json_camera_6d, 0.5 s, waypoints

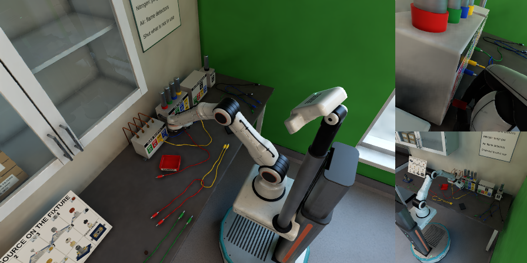R -138 -20 1648, -22 53 82, 51 -66 56, 0, tips 23 58 154, 27 74 155, 9 61 94, -14 60 83, -31 58 75. Base. Camera 2049, -7 -67 -73
{"arm": {"position": [-0.138, -0.020, 1.648], "rotation": [-0.834, -0.537, 0.127, 0.508, -0.657, 0.558], "gripper": 0.000, "thumb": [0.023, 0.058, 0.154], "index": [0.027, 0.074, 0.155], "middle": [0.009, 0.061, 0.094], "ring": [-0.014, 0.060, 0.083], "little": [-0.031, 0.058, 0.075]}, "base": [0.000, 0.000, 0.000]}

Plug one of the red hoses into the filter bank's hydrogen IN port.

{"arm": {"position": [-0.126, -0.024, 1.640], "rotation": [-0.833, -0.540, 0.121, 0.508, -0.659, 0.554], "gripper": 0.007, "thumb": [0.024, 0.046, 0.155], "index": [0.025, 0.088, 0.157], "middle": [0.009, 0.062, 0.106], "ring": [-0.014, 0.057, 0.094], "little": [-0.030, 0.055, 0.084]}, "base": [0.000, 0.000, 0.000]}
